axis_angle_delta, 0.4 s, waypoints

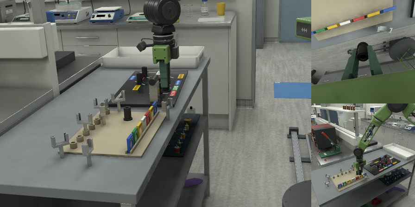R 879 160 147, 0 0 -100, -55 -84 0, 23. Base. Camera 1347 1435 546, -30 -90 -32, -94 34 -6

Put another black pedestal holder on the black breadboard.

position: 0.0 0.0 0.0; gripper: 1.4
base: -0.1 -0.4 -0.7
